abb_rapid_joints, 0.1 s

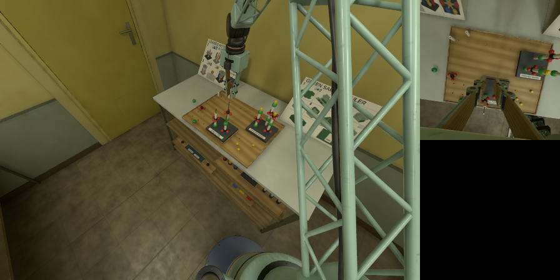R joints -31 44 84 -1 51 50, 792 451 229, 1 -1 -100, -31 -95 1, 27. Torso joints 163. Base. Camera 47 241 784, 54 25 -80, 42 -91 0
MoveAbsJ [-31.0,44.4,84.0,-1.4,51.3,50.1], vmax, fine, tool0;
g_MoveTo 26.5;
Set_torso [163.4];
Set_base [0.0,0.0,0.0];

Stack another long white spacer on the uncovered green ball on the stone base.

MoveAbsJ [-30.6,48.3,75.9,-2.8,54.1,49.4], vmax, fine, tool0;
g_MoveTo 26.4;
Set_base [-0.2,0.0,0.0];
